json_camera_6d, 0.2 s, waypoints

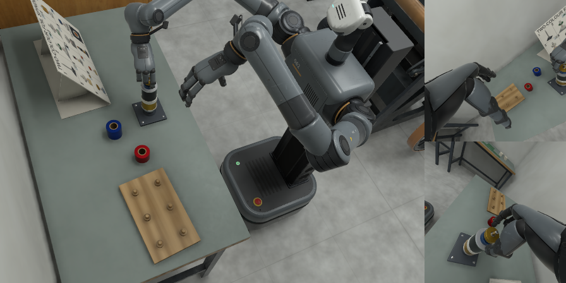R -225 -220 1332, -14 50 86, 20 86 -47, 29, tips 17 15 124, 26 78 125, 6 44 74, -13 40 67. L -23 -146 1037, -14 49 86, 90 -29 31, 96, tips 17 13 122, 29 -106 123, 6 -107 125, -18 -107 121. Base. Camera 2058, 14 -49 -86
{"right": {"position": [-0.225, -0.220, 1.332], "rotation": [0.969, -0.107, 0.222, 0.202, 0.861, -0.467], "gripper": 0.029, "thumb": [0.017, 0.015, 0.124], "index": [0.026, 0.078, 0.125], "middle": [0.006, 0.044, 0.074], "ring": [-0.013, 0.040, 0.067]}, "left": {"position": [-0.023, -0.146, 1.037], "rotation": [-0.406, -0.819, 0.405, 0.903, -0.293, 0.314], "gripper": 0.096, "thumb": [0.017, 0.013, 0.122], "index": [0.029, -0.106, 0.123], "middle": [0.006, -0.107, 0.125], "ring": [-0.018, -0.107, 0.121]}, "base": [0.000, 0.000, 0.000]}

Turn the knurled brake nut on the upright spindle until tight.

{"right": {"position": [-0.224, -0.217, 1.332], "rotation": [0.805, -0.453, 0.384, 0.579, 0.743, -0.335], "gripper": 0.022, "thumb": [0.017, 0.022, 0.124], "index": [0.025, 0.071, 0.125], "middle": [0.006, 0.044, 0.075], "ring": [-0.013, 0.040, 0.067]}, "left": {"position": [-0.023, -0.145, 1.037], "rotation": [-0.406, -0.820, 0.404, 0.903, -0.293, 0.313], "gripper": 0.096, "thumb": [0.017, 0.013, 0.122], "index": [0.029, -0.106, 0.123], "middle": [0.006, -0.107, 0.125], "ring": [-0.018, -0.107, 0.121]}, "base": [0.000, 0.000, 0.000]}
